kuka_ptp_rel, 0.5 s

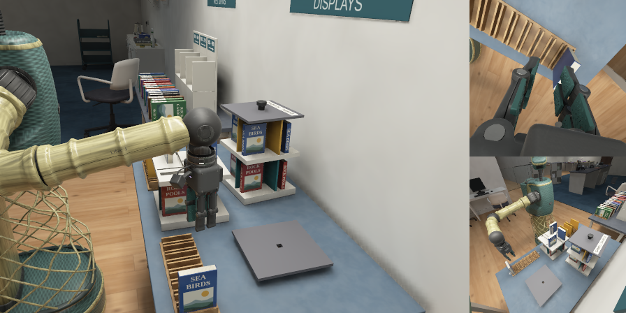R joints 130 98 62 89 -95 -102 -16, 513 -854 247, 0 2 -100, 15 -99 -2, 34. Torso joints 603. Base. Camera 275 -1562 725, 38 84 -39, 92 -40 4

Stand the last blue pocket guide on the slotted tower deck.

PTP_REL {A1 -5.41, A2 2.41, A3 0.59, A4 -3.17, A5 -2.10, A6 5.64, A7 6.89}
